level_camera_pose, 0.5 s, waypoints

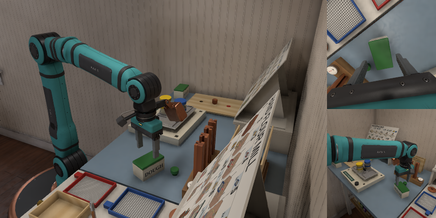R -66 518 758, 0 100 0, -68 0 73, 75. Base. Camera 616, -1 44 90, 100 2 0
R484629439500600500432500573075 B500500500

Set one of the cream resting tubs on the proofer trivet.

R484644440500600500432500573075
